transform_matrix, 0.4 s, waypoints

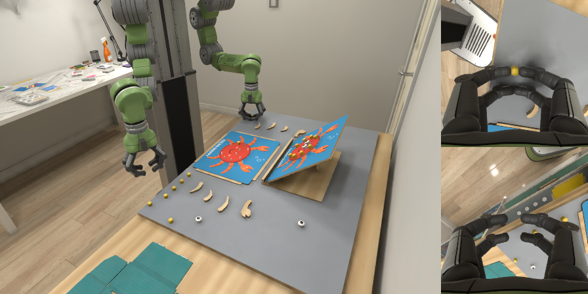R 419 -394 74, 0 0 -100, 16 99 0, 19, tips 18 -17 130, 18 17 130, -18 17 131, -18 -18 131. L 299 182 11, 0 0 -100, 82 58 0, 9, tips 18 13 131, 18 -12 130, -18 -6 130, -18 6 131. Base. Camera 1124 -624 580, -68 51 -53, 63 78 -6
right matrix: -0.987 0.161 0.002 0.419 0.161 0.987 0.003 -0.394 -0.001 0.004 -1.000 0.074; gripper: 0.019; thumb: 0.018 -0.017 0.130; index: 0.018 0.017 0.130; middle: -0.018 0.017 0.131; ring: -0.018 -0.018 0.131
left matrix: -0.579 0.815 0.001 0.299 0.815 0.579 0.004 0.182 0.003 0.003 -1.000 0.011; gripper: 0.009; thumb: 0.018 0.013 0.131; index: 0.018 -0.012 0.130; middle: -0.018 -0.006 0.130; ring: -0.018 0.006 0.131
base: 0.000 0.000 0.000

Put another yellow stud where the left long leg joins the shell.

right matrix: -0.987 0.161 0.002 0.418 0.161 0.987 0.003 -0.394 -0.001 0.003 -1.000 0.074; middle: -0.018 0.018 0.131
left matrix: -0.614 0.790 0.001 0.304 0.790 0.614 0.005 0.177 0.003 0.004 -1.000 0.030; gripper: 0.000; thumb: 0.018 0.007 0.128; index: 0.018 -0.003 0.126; middle: -0.018 0.003 0.125; ring: -0.018 -0.003 0.125
